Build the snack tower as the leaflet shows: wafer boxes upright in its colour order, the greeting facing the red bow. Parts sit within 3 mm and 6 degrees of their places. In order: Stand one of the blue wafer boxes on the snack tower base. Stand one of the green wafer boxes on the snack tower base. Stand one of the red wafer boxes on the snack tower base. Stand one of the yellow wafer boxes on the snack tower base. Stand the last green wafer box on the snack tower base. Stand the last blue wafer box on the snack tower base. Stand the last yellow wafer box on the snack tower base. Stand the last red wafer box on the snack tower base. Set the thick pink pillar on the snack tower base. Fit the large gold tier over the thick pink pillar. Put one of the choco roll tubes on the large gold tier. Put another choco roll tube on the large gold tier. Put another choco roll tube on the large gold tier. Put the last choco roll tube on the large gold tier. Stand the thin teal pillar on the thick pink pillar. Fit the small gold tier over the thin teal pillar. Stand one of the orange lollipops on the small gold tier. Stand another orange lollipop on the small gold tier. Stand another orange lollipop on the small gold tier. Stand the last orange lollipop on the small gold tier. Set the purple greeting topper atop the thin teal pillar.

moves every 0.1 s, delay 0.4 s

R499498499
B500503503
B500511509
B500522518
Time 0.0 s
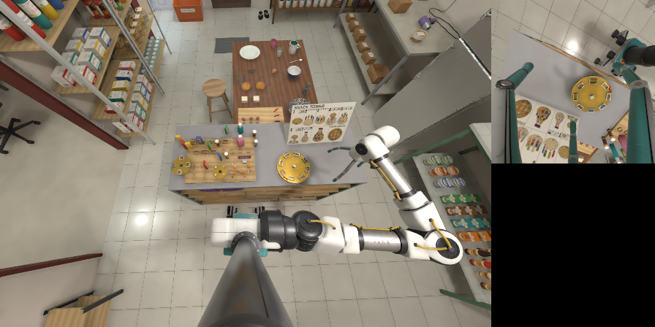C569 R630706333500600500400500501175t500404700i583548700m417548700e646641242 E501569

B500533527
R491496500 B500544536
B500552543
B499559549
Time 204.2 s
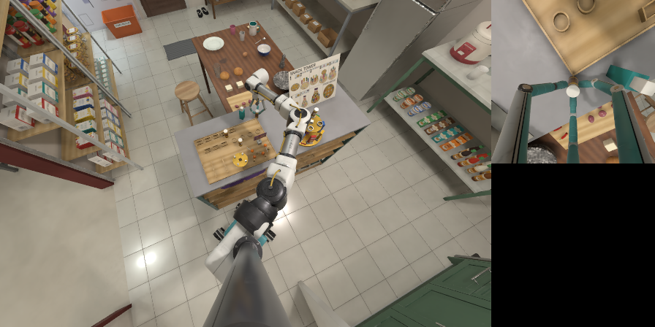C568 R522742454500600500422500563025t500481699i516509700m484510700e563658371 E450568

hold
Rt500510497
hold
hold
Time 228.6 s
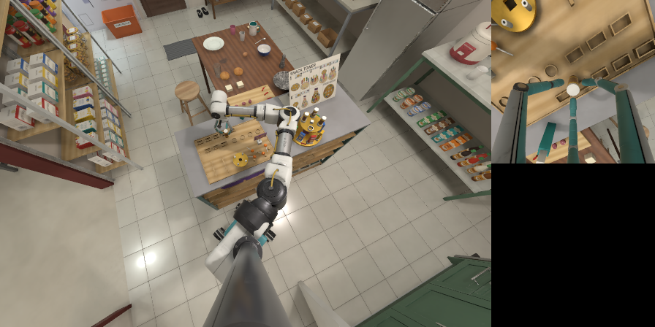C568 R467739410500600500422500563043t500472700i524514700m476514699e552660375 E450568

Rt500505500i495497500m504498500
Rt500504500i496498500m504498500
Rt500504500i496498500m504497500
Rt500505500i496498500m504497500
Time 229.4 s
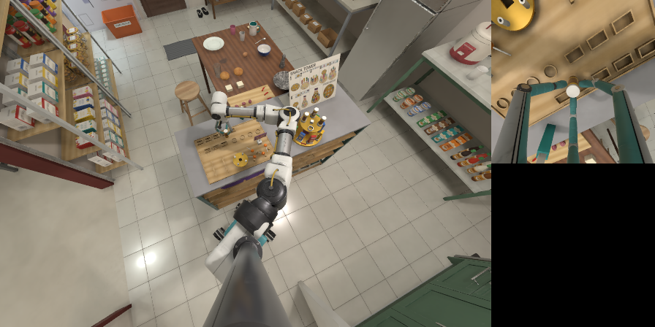C568 R467740410500600500422500563029t500480699i517510699m481511699e552660375 E450568

Rt500511496i487493495m511493496
Rt500509497
Ri488492496m511493496
hold
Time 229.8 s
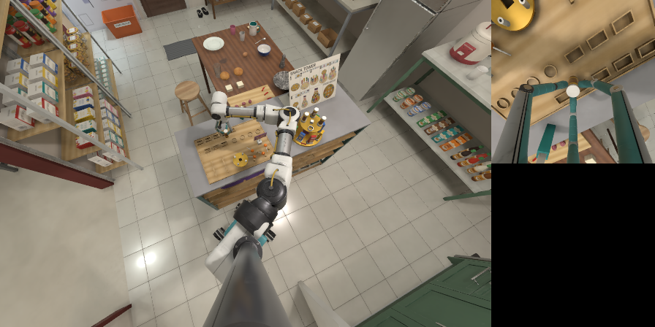C568 R467740410500600500422500563025t500481700i516509700m484509700e552660375 E450568

Rt500509498i488492496m512493496
hold
Ri487492495
Rt500510497
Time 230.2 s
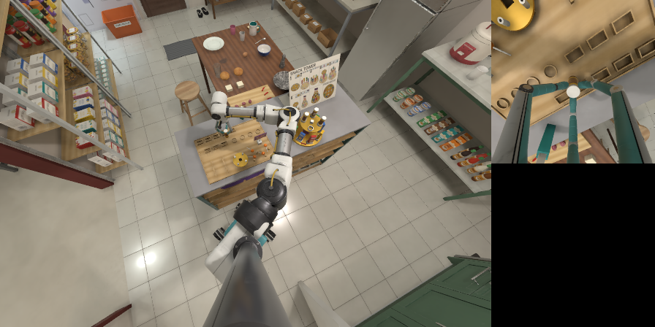C568 R467740410500600500422500563022t500483699i515509699m484509699e552660375 E450568

Rm513493496
R500492498
R500480498e502492500
R504465498e504488500
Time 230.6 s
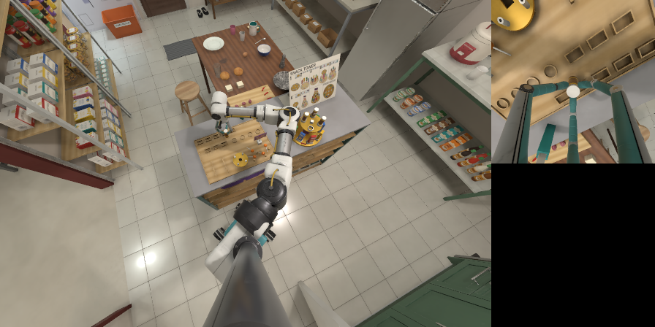C568 R467740410500600500422500563022t500483699i515509699m484509699e552660375 E450568

R511451498e511484498
R523446498
R537448498500501500500
R549457497
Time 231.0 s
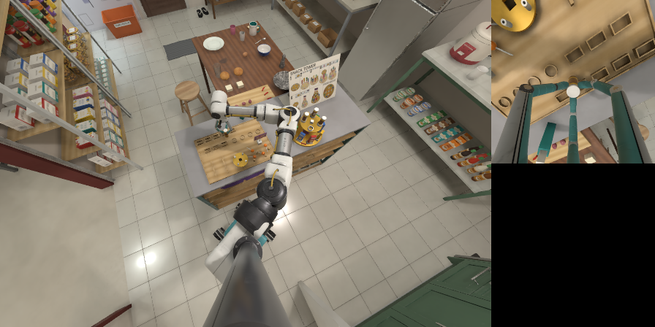C568 R467737410500600500422500563022t500483699i515509699m485509699e552659375 E450568

R559468496499502500500
R564477496
R566484496500502500500
R567487496
